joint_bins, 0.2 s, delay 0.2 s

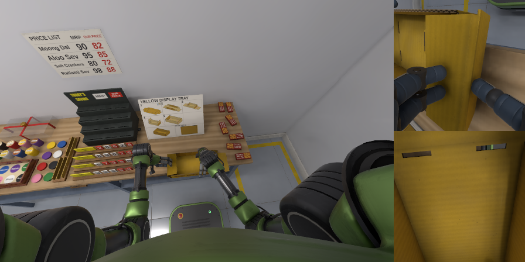R joints -25 -13 99 -14 -47 -146, 415 -69 39, 0 14 -99, -100 1 0, 126, tips 0 -89 136, 12 86 138, -12 85 140. L joints 1 -5 95 0 -91 -93, 418 135 65, -5 -65 -76, 2 76 -65, 25, tips 0 21 143, 12 -21 145, -12 -21 145. Torso joints 774. Base. Camera 100 -8 945, 52 -6 -85, -12 -99 0

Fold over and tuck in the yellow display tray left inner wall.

128 128 128 128 128 128 255 128 128 128 128 128 128 128 128 128 96 132 115 88 117 162 76 128 129 128 128 128 128 128 128 128 128 128 128 128
